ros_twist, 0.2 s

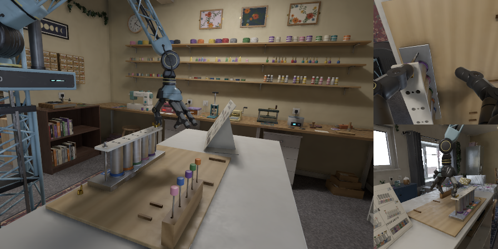R 576 393 178, 1 0 -100, 100 -10 1, 72, tips 0 -51 173, 30 125 157, 0 45 175, -30 124 157. Base. Camera 1042 -391 369, -42 88 -21, 90 44 5

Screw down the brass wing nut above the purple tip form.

twist: {linear: {x: 0.006, y: -0.093, z: -0.003}, angular: {x: 0.00, y: 0.00, z: 0.00}}
gripper: {position: 0.068}
thumb: {thumb_x: 0.000, thumb_y: 0.006, thumb_z: -0.006}
index: {index_x: 0.000, index_y: 0.000, index_z: 0.000}
middle: {middle_x: 0.000, middle_y: 0.000, middle_z: 0.000}
ring: {ring_x: 0.000, ring_y: 0.000, ring_z: 0.000}
cmd_vel: {linear: {x: 0.000, y: 0.000}, angular: {z: 0.00}}
